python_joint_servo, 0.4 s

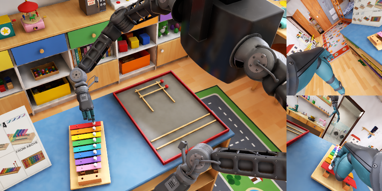R joints 26 52 -58 72 131 -51 -100, 451 -262 68, 1 34 -94, 26 91 33, 0, tips 21 44 80, 17 48 125, 6 44 75, -10 40 66. L joints 33 83 -62 130 30 -52 67, 429 319 239, 0 0 -100, -100 0 0, 96, tips 15 12 123, 21 -106 124, 4 -106 125, -13 -107 122. Torso joints 509. Camera 716 664 1171, -36 -61 -71, -86 50 1
right.servo_j([0.448, 0.911, -1.008, 1.262, 2.291, -0.893, -1.747])
right.gripper.move(0.000)
right.move_thumb(0.021, 0.044, 0.080)
right.move_index(0.017, 0.048, 0.125)
right.move_middle(0.006, 0.044, 0.075)
right.move_ring(-0.010, 0.040, 0.066)
left.servo_j([0.570, 1.446, -1.086, 2.272, 0.524, -0.908, 1.166])
left.gripper.move(0.096)
left.move_thumb(0.015, 0.012, 0.123)
left.move_index(0.021, -0.106, 0.124)
left.move_middle(0.004, -0.106, 0.125)
left.move_ring(-0.013, -0.107, 0.122)
torso.move(0.509)

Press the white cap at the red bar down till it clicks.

right.servo_j([0.437, 0.890, -1.004, 1.234, 2.289, -0.895, -1.768])
right.move_thumb(0.021, 0.045, 0.081)
right.move_index(0.017, 0.047, 0.125)
right.move_ring(-0.010, 0.041, 0.066)
left.servo_j([0.569, 1.450, -1.086, 2.273, 0.525, -0.906, 1.166])
